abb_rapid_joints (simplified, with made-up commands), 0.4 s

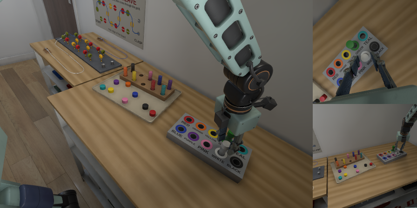R joints 7 47 0 84 1 33 -1, 678 -81 95, 28 -3 -96, -12 -99 0, 43. Torso joints 369. Base. Camera 287 -248 517, 41 64 -65, 89 -45 10
MoveAbsJ [7.0,46.8,-0.4,83.5,0.9,33.4,-1.0], v10, fine, tool0;
g_MoveTo 42.7;
Set_torso [368.7];
Set_base [0.0,0.0,0.0];

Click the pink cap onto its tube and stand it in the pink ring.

MoveAbsJ [4.9,41.5,-0.3,87.0,0.5,35.2,-0.2], v150, fine, tool0;
Set_base [0.1,-0.1,0.0];
